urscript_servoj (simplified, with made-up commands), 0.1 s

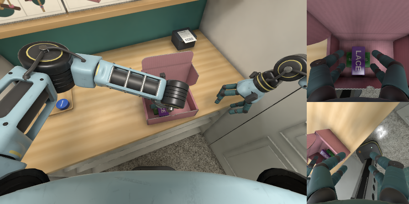R joints 44 87 -55 120 -79 69 -33, 386 -292 116, 3 37 -93, -49 -81 -34, 54, tips 19 -35 131, 19 35 131, -19 35 131, -19 -35 131. L joints 85 6 -105 104 -125 87 26, 422 -40 79, 45 10 -89, 21 -98 0, 63, tips 19 40 131, 19 -39 131, -19 -39 131, -19 39 131. Torso joints 759. Base. Head 0 60. Camera 121 -2 582, 50 0 -86, 0 -100 0
right: servoj([0.7676, 1.5201, -0.9621, 2.0883, -1.3841, 1.1989, -0.5730])
right: rq_move(132)
right: set_thumb([0.019, -0.035, 0.131])
right: set_index([0.019, 0.035, 0.131])
right: set_middle([-0.019, 0.035, 0.131])
right: set_ring([-0.019, -0.035, 0.131])
left: servoj([1.4767, 0.0976, -1.8367, 1.8091, -2.1732, 1.5218, 0.4495])
left: rq_move(112)
left: set_thumb([0.019, 0.040, 0.131])
left: set_index([0.019, -0.039, 0.131])
left: set_middle([-0.019, -0.039, 0.131])
left: set_ring([-0.019, 0.039, 0.131])
set_torso([0.759])
set_base([0.000, 0.000, 0.0000])
set_head([-0.0014, 1.0400])

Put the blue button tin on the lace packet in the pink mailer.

right: servoj([0.7678, 1.5206, -0.9619, 2.0896, -1.3847, 1.1990, -0.5717])
right: set_thumb([0.018, -0.035, 0.131])
left: servoj([1.5148, 0.1343, -1.7982, 1.9945, -2.1310, 1.6274, 0.5478])
left: rq_move(111)
left: set_thumb([0.019, 0.039, 0.131])
left: set_index([0.019, -0.040, 0.131])
